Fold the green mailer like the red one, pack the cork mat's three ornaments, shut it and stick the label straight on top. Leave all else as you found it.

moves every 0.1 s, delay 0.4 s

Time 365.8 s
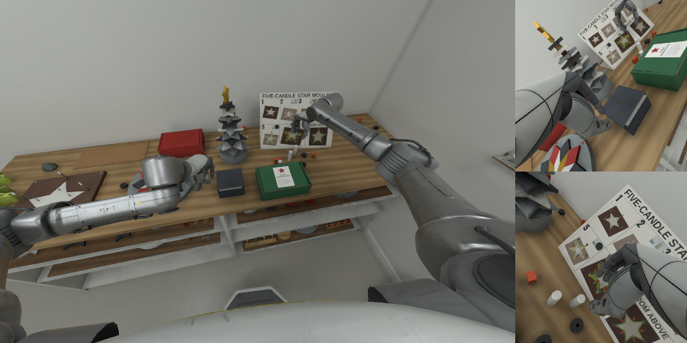C550 R550633431500600500448500585046t514520634i525582635m507582635r489583631e594580327 L451625353505599513467514407005t516464634i517434636m507453581r489457571e361582280 E494550

R500537495t500505500i500497500m500498500
R500542495t500501500i500498500
R500536497t500502500m500499500r500499500
R500531497t500499500m500499500
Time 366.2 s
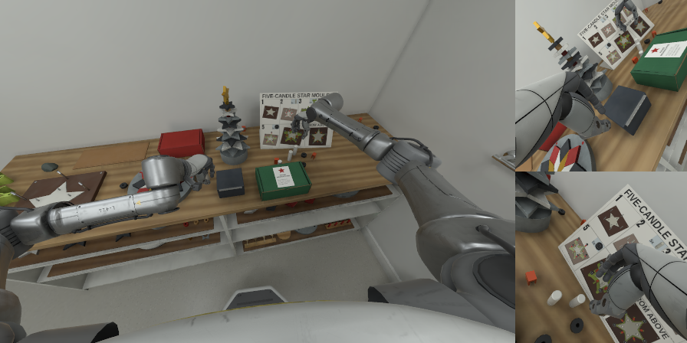C550 R550634431500600500448500585046t514520634i525582635m507582635r489583631e595579327 L451625353505599513467514407005t516464634i517434636m507453581r489457571e361582281 E494550

R499526497
R500515498
hold
hold
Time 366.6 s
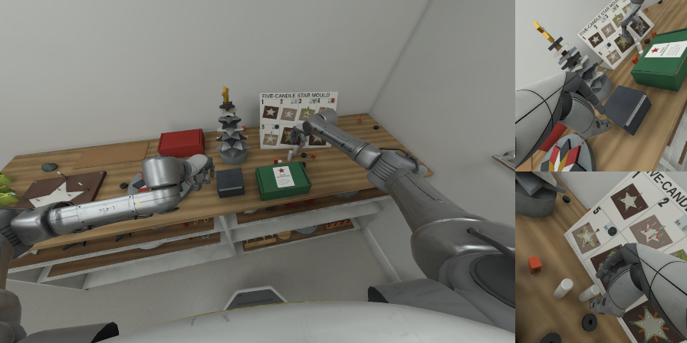C550 R550651429500600500448500585042t514522634i525579635m507580635r489581631e591586325 L451625353505599513467514407005t516464634i517434636m507453581r489457571e361582280 E494550

Rt500501500i500498500m500498500r500498500
Rt501504500i500495500m500495500r500495500
Ri500495500m500495500r500495500
Rt501504500i500495500m500495500r500495500
Rt501504500i500495500m500495500r500495500
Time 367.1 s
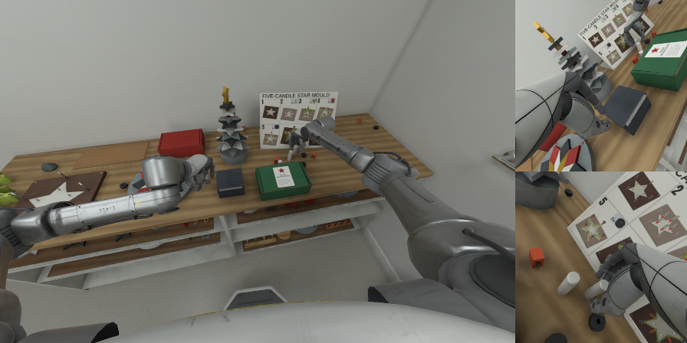C550 R550657429500600500448500585042t514522634i525579635m507580635r489580631e588589325 L451625353505599513467514407005t516464634i517434636m507453581r489457571e361582280 E494550

Ri500495500m500495500r500495500
Rt501503500i500495500m500495500r500495500
Rt501504500i500495500m500495500r500495500
Ri500495500m500495500r500495500
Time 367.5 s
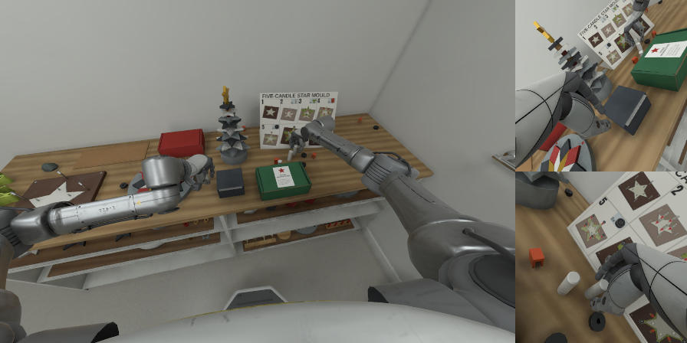C550 R550657429500600500448500585033t514525634i525575635m507575635r489576631e588589325 L451625353505599513467514407005t516464634i517434636m507453581r489457571e361582281 E494550

Rt501504500i500495500m500495500r500495500
Rt501504500i500494500m500495500r500494500
Rt500499500i500494500m500495500r500494500
Rt500503499i499498499m500499499r500495500
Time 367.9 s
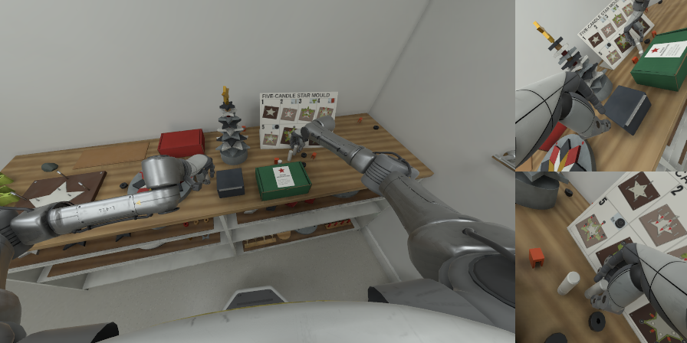C550 R550657429500600500448500585022t515529634i525568636m506568635r489569632e588589325 L451625353505599513467514407005t516464634i517434636m507453581r489457571e361582281 E494550

Rt501509498i499497498m500499499
Rt502515496i499496497m500499498
Rt501514497i499494498m500497499
Rt501512497i499492498m500495498r500498500
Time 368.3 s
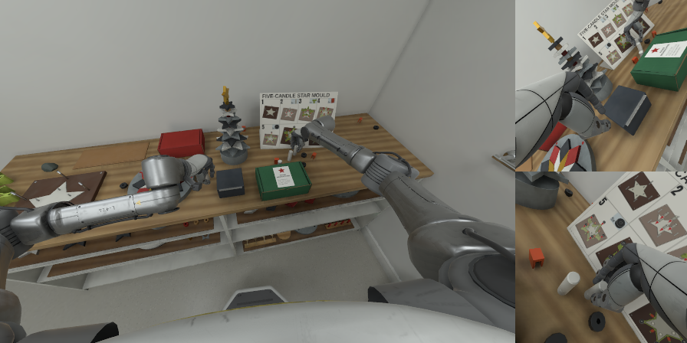C550 R550657429500600500448500585016t515531634i525563636m507563636r489561632e588589325 L451625353505599513467514407005t516464634i517434636m507453581r489457571e361582281 E494550

Rt501511497i499491497
Rt501511497
Rt501511497
Rt501512497
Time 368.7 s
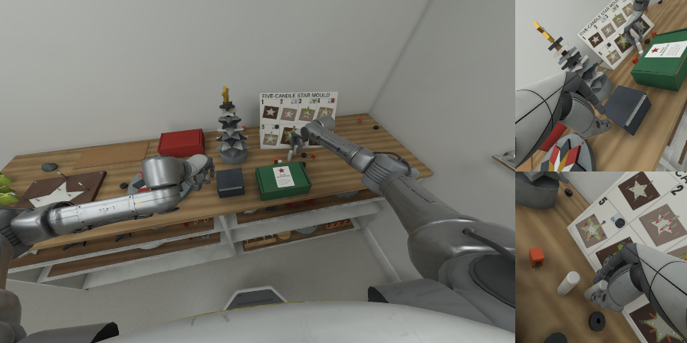C550 R550657429500600500448500585014t516534634i525564635m507564635r489559632e588589325 L451625353505599513467514407005t516464634i517434636m507453581r489457571e361582280 E494550

Rt501512497
Rt501512497
R501498498t501512497
R501498497t501512497
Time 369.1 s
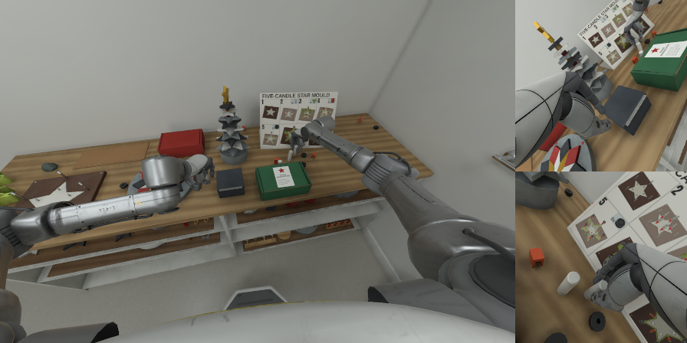C550 R550657429500600500448500585013t516534634i526563635m507564636r489557632e588589325 L451625353505599513467514407005t516464634i517434636m507453581r489457571e361582281 E494550

Rt501512497i498493498
Rt501512497
Rt501512497
Rt501512496i499492497
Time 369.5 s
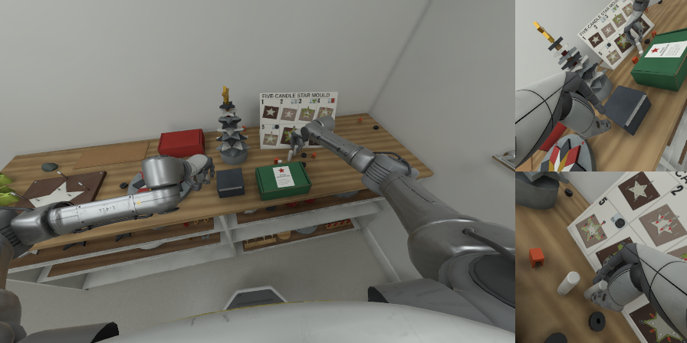C550 R550657429500600500448500585013t516533634i526563635m507563636r489557632e588589325 L451625353505599513467514407005t516464634i517434636m507453581r489457571e361582280 E494550

R500490499t501512496
R500477499t501512497
R506470494t501512497
R516473486t501512497
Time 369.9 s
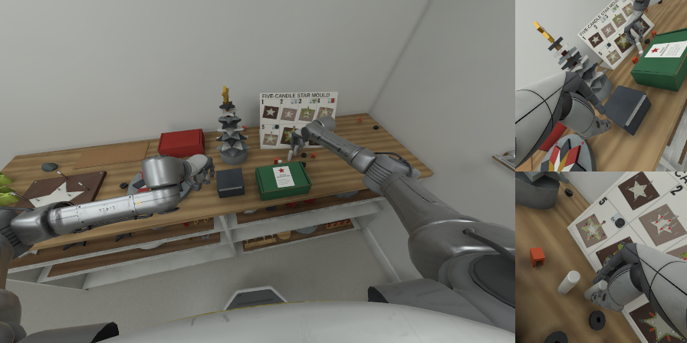C550 R550657429500600500448500585014t516534634i525563636m507563636r489557632e588589325 L451625353505599513467514407005t516464634i517434636m507453581r489457571e361582281 E494550

R528483479t501512497
R537492473t501512497
R542498470t501512497e538496475
R543500469t501512497e537494474
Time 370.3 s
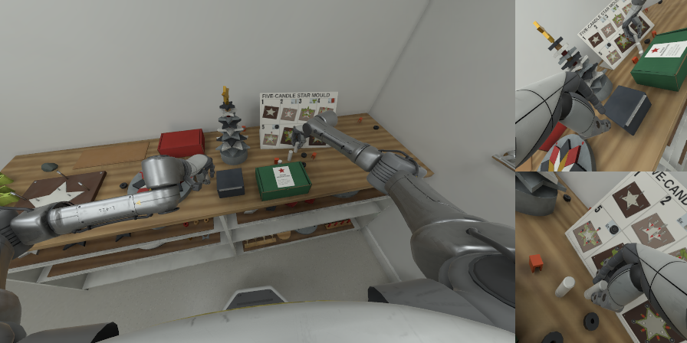C550 R551649428500600500448500585013t516533634i525563635m507563636r489557632e592587324 L451626353505599513467514407005t516464634i517434636m507453581r489457571e361582280 E494550

R541501470t501512497
R539503471t501512497
R530512478t501512497
R515524488t501512497
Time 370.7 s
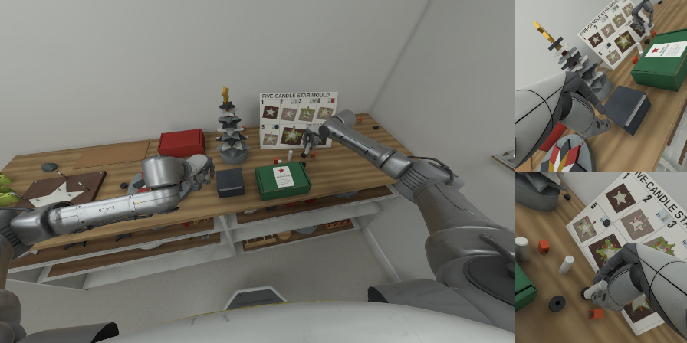C550 R565645418500600500448500585013t516533634i525563635m507563636r489557632e609585315 L451625353505599513467514407005t516464634i517434636m507453581r489457571e361582281 E494550

R503527496t501512497
R499520499t501512497 L499500500
R500510499t501512497
R499503498t501512497
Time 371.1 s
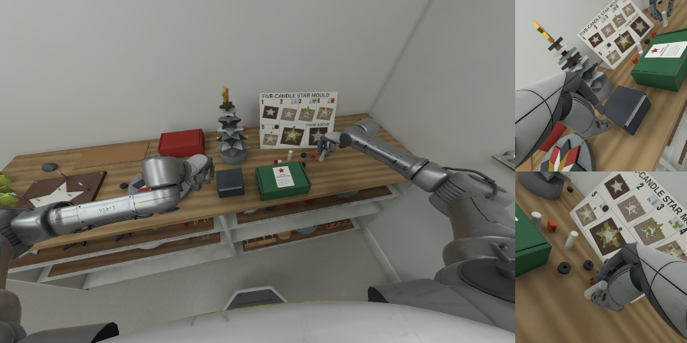C550 R581647407500600501448500585013t516533634i525563635m507563636r489557632e621584303 L451625353505599513467514407005t516464634i517434636m507453581r489457571e361582281 E494550

Rt501512496
Rt501512496
Rt501512497
Rt501512497
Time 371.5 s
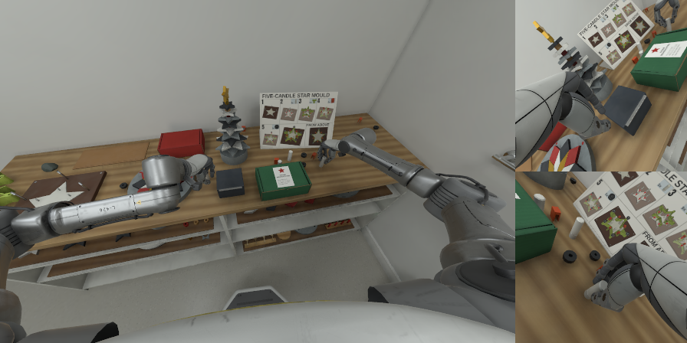C550 R582656406500600500448500585013t516533634i525563635m507563636r489557632e620588302 L451626353505599513467514407005t516464634i517434636m507453581r489457571e361582281 E494550

hold
R499499500t501512497
Rt501512497
Rt501512497
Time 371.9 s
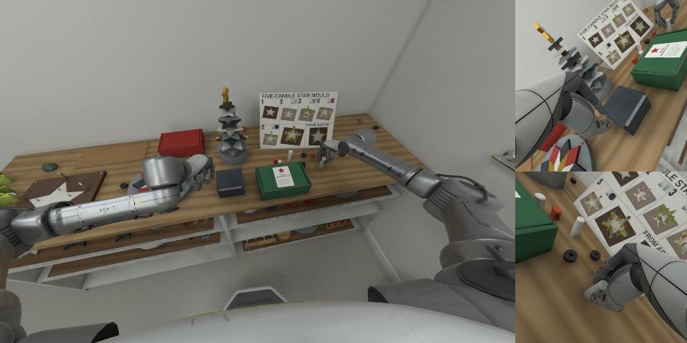C550 R582657406500600500448500585013t516534634i525563635m507563636r489557632e619588303 L451625353505599513467514407005t516464634i517434636m507453581r489457571e361582281 E494550

Rt501512497
Rt501512497
Rt501509497i499494498m500496498
Rt500503499i500498499m500499499
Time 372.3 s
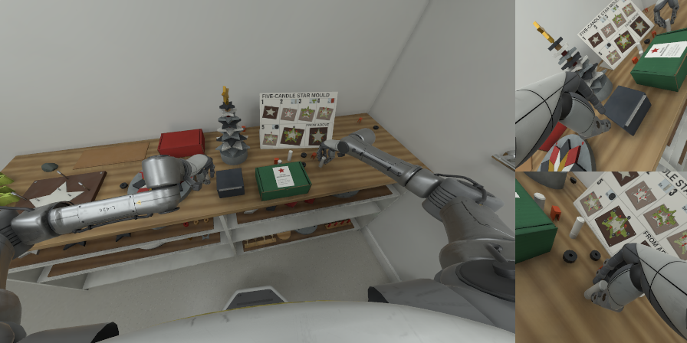C550 R582657407500600500448500585013t516533634i525563635m507563636r489557632e619588303 L451625353505599513467514407005t516464634i517434636m507453581r489457571e361582281 E494550

Rt500499500i500501500m500501500
Rr500501500
Rt500499500i500501500m500501500r500502500
Ri500501500m500501500
Rt500497500i500503500m500503500r500504500
Rt499494500i500508500m500508500r500508500
Rt499492500i499511500m500511500r500513500
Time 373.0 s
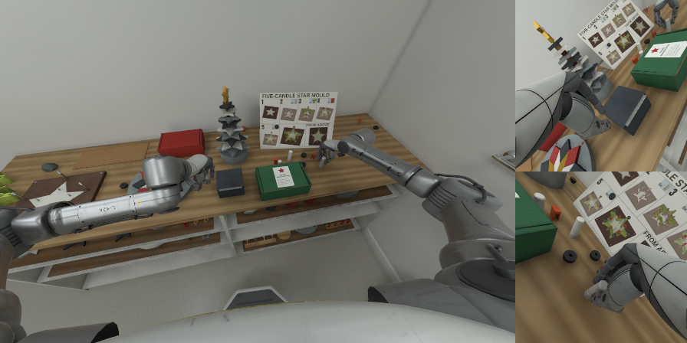C550 R582657407500600500448500585017t515532634i526564636m507565636r489558632e619588303 L451625353505599513467514407005t516464634i517434636m507453581r489457571e361582281 E494550

Rt499493500i499510500m500510500r500516500
Rt499496500
Rt500499500r500507500
hold
Rt500501500
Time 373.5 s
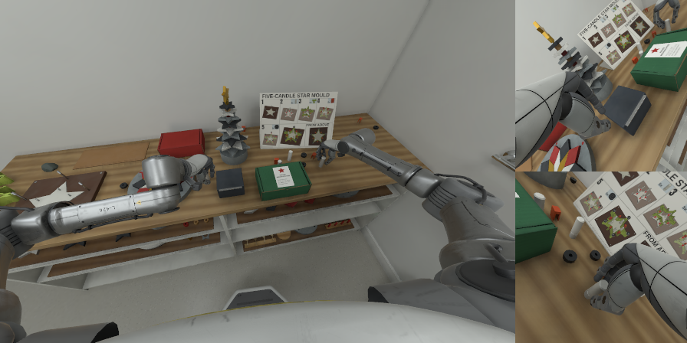C550 R582657407500600500448500585030t515526634i526572636m507573636r489566631e619588303 L451625353505599513467514407005t516464634i517434636m507453581r489457571e361582281 E494550

hold
hold
R499481499
R496464502500501500500t500499500i500502500m500501500r500502500
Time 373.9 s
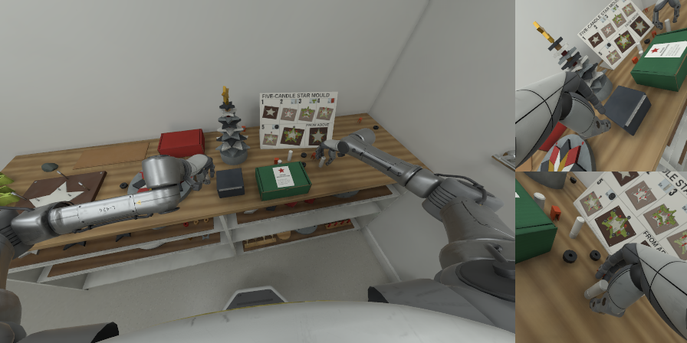C550 R582657407500600500448500585039t514523634i525578636m507578636r489579632e619588303 L451625353505599513467514407005t516464634i517434636m507453581r489457571e361582281 E494550

R487463510500504500500t500497500i500503500m500503500r500503500
R477474518500507500500t500499500i500501500m500501500r500501500
R470485524500508500500t499496500i500503500m500504500r500503500
R468491527500509499500t500499500i500501500m499501500r500501500
R468493528500510499500t499496500i500504500m499504500r500504500
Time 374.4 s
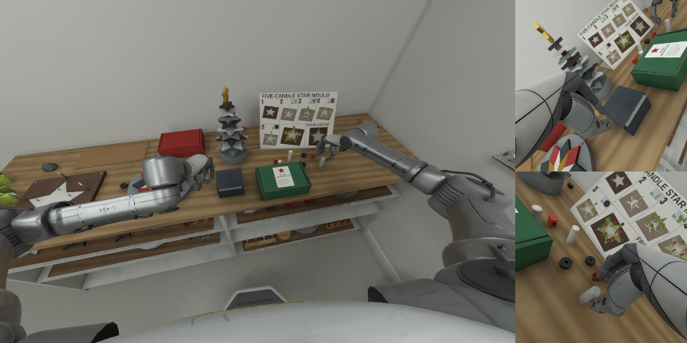C550 R581648408500600500449500586040t514523634i525579636m507579636r489580632e621585303 L451625353505599513467514407005t516464634i517434636m507453581r489457571e361582281 E494550

R470493525501509500500t499495500i500505500m500505500r500505500
R480495515501506500500
hold
hold
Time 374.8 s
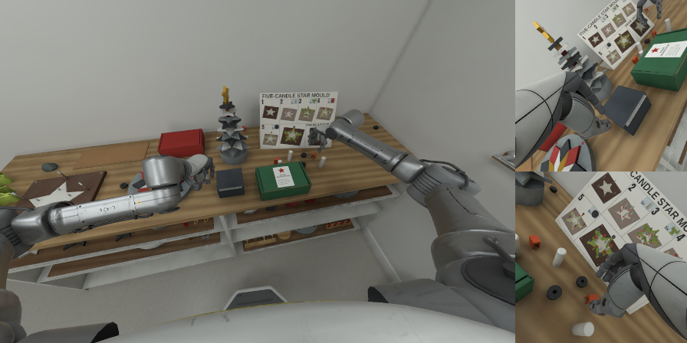C550 R569642419500600499461501592046t514520634i525581636m506582636r489582632e612585312 L451626353505599513467514407005t516464634i517434636m507453581r489457571e361582281 E494550

hold
hold
hold
hold
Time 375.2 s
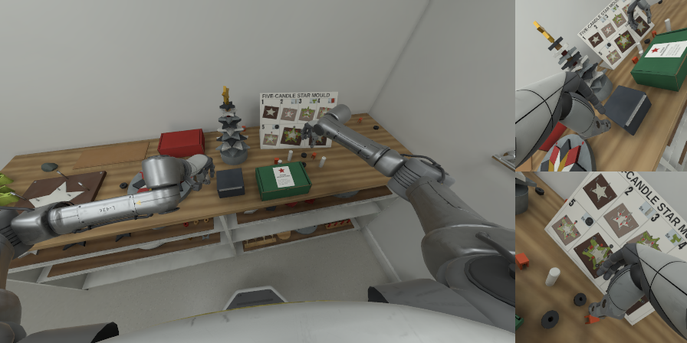C550 R562641424500600500467500595055t513515634i525586636m507587636r489587632e603586318 L451626353505599513467514407005t516464634i517434636m507453581r489457571e361582281 E494550

R501500499
hold
R500499498
hold
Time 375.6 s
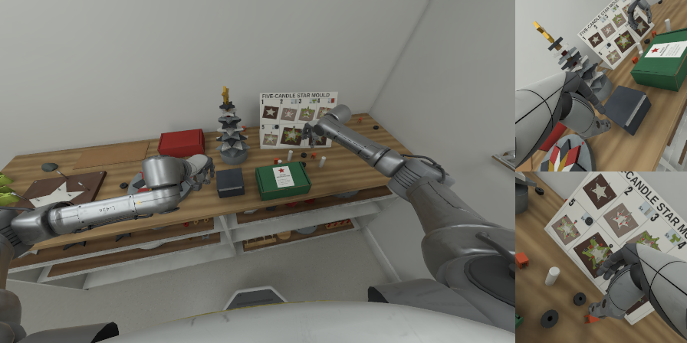C550 R562641424500600500467500595055t513515634i525586636m507587636r489587632e603586318 L451625353505599513467514407005t516464634i517434636m507453581r489457571e361582281 E494550

hold
R500518499t500502500i500498500m500498500r500498500
R499537500
R499543499
R499537499
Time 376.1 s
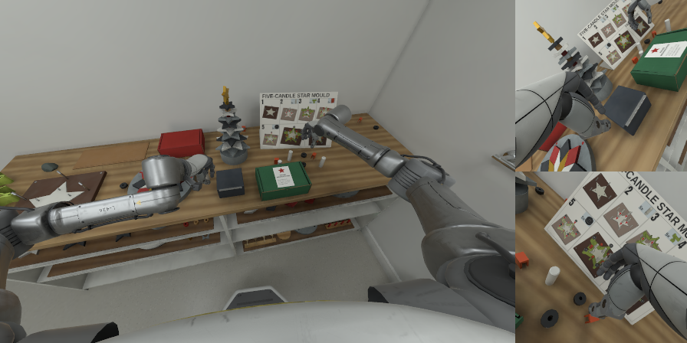C550 R562641424500600500467500594055t513515634i525586636m507587636r489587632e603586318 L451625353505599513467514407005t516464634i517434636m507453581r489457571e361582281 E494550

R499531498
R499526498e486507503
R500515498
hold
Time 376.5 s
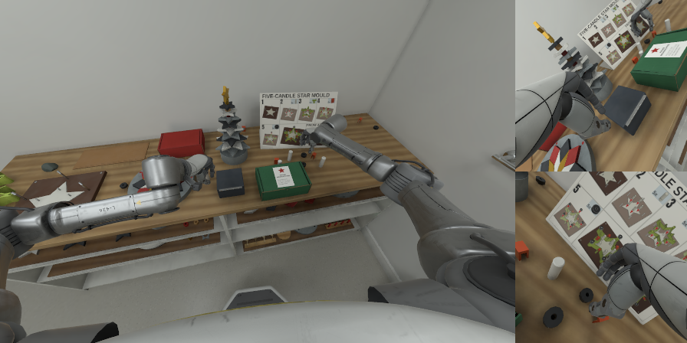C550 R562653425500600500467500594052t513517634i525584636m507585636r489585632e599591318 L451625353505599513467514407005t516464634i517434636m507453581r489457571e361582281 E494550

hold
Rt500501500i500498500m500498500r500498500
Rt501505500i500495500m500494500r500495500
Ri500495500r500495500
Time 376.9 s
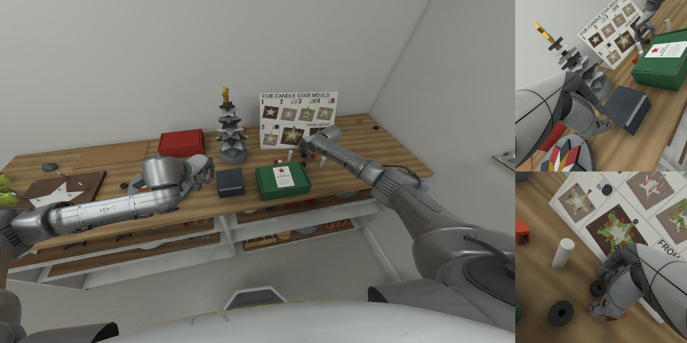C550 R562664425500600500467500594052t513517634i525584636m507585636r489585632e595595318 L451626353505599513467514407005t516464634i517434636m507453581r489457571e361582281 E494550

Rt501505500i500494500m500494500r500494500
Rt501504500i500494500m500494500r500494500
Rt501504500i500494500m500494500r500494500
Rt501504500i500494500m500494500r500494500
Rt501504500i500494500m500494500r500494500
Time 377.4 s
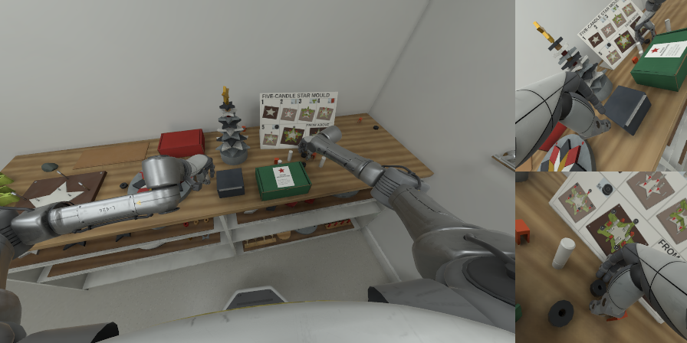C550 R562664425500600500467500594045t513520634i525581636m507581636r489582632e595595318 L451626353505599513467514407005t516464634i517434636m507453581r489457571e361582281 E494550

Rt501504500i500494500m500494500r500494500
Rt501504500i500494500m500494500r500494500
Rt500502499i500498499m500499499r500494500
Rt501508498i499497498m500499498
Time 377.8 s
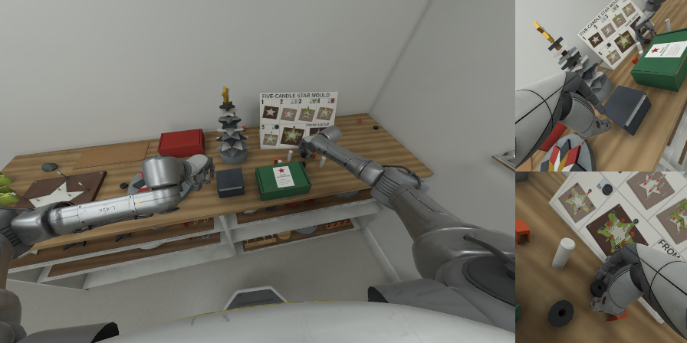C550 R562664425500600500467500594031t514525634i525573636m507573636r489574632e595595318 L451626353505599513467514407005t516464634i517434636m507453581r489457571e361582281 E494550

Rt501514497i499495498m500498498
Rt501514497i499493498m500496499
Rt501513497
Rt501512497i499491497m500495498r500499500
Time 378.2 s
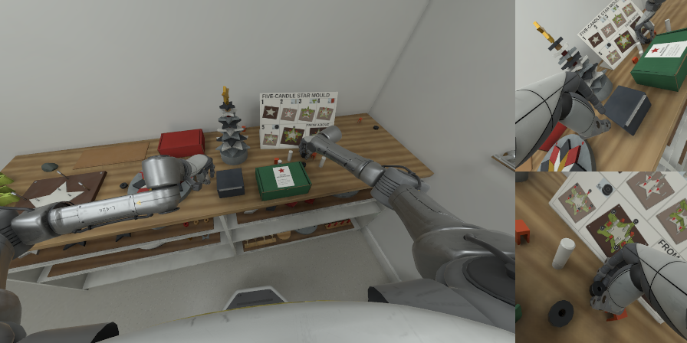C550 R562664425500600500467500594026t515526635i525568636m507568636r489566632e595595318 L451626353505599513467514407005t516464634i517434636m507453581r489457571e361582281 E494550

Rt501512497i499491498
Rt501512497
Rt501512497
R500497499t501512497
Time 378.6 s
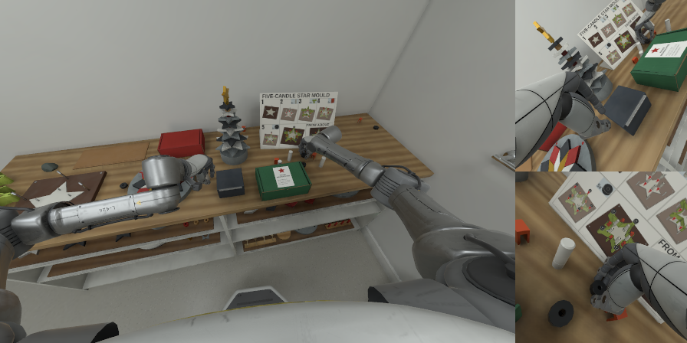C550 R562664425500600500467500594024t515529634i525569635m507569636r489564632e595595318 L451626353505599513467514407005t516464634i517434636m507453581r489457571e361582281 E494550

R500484499t501512497
R500472495t501513497
R503474480t501513497m499496499
R507483464t501513497
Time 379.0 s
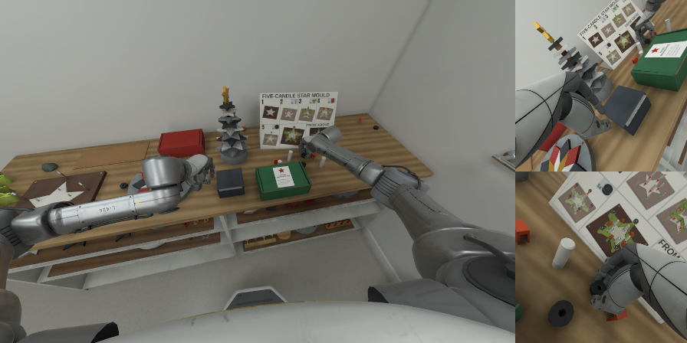C550 R562664425500600500467500594024t515529634i525569636m507569635r489563632e595595318 L451626353505599513467514407005t516464634i517434636m507453581r489457571e361582281 E494550

R509492453t501513497
R510497449t501512497
R510500448t501512497
R509501448t500513497
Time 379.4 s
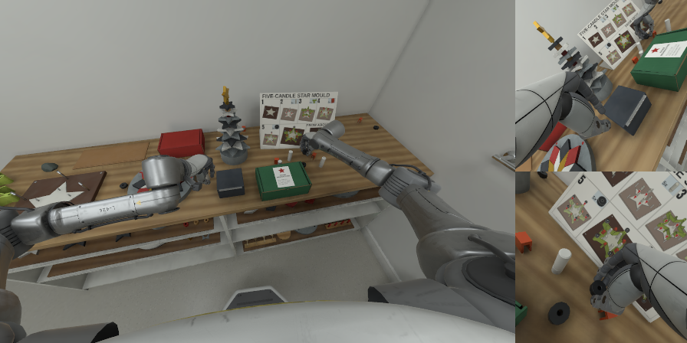C550 R562657423500600500467500595024t515529634i525569636m507569635r489563632e601593315 L451626353505599513467514407005t516464634i517434636m507453581r489457571e361582280 E494550

R509501449t500512497
R508503451t500512497e524497467
R506514465t500512497
R503525481t500512497
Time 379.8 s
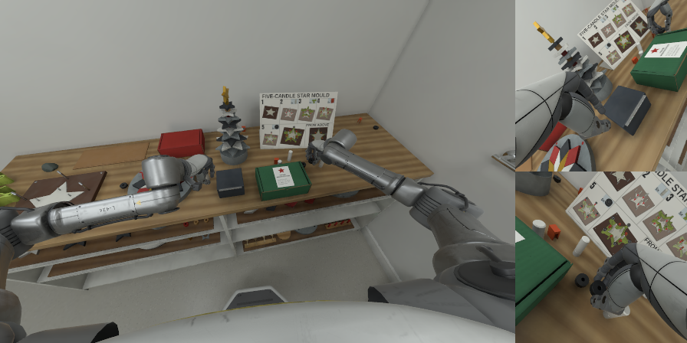C550 R566654402500600501468499595024t515529634i525569636m506569635r489563632e616596300 L451625353505599513467514407005t516464634i517434636m507453581r489457571e361582281 E494550

R501525493t500512497
R500517498t500512497
R499507499t500512497
Rt500512497
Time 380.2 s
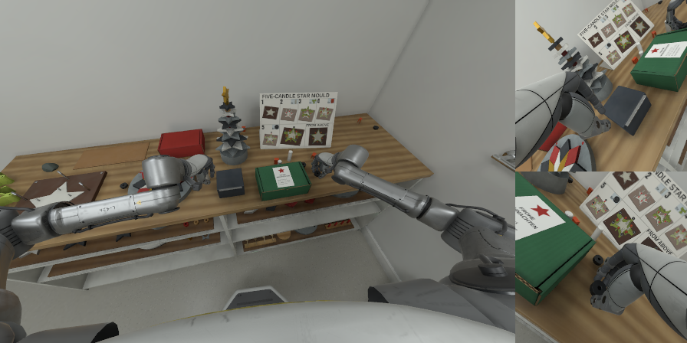C550 R570657383500600501467499595024t515529634i525569636m506569635r489563632e626596285 L451626353505599513467514407005t516464634i517434636m507453581r489457571e361582281 E494550

R500499498t500512497
Rt500512497
Rt500509498i499494498m500497499
Rt500503500i500498500m500499500
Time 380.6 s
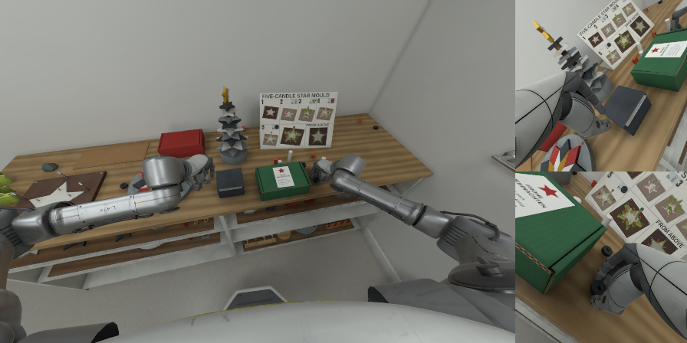C550 R570665381500600500467500594024t515529634i525568636m506569635r489563632e624600283 L451626353505599513467514407005t516464634i517434636m507453581r489457571e361582281 E494550

Rt500499500i500501500m500501500
Rr500501500
Ri500501500m500501500r500502500
Rt500499500i500501500m500501500r500502500
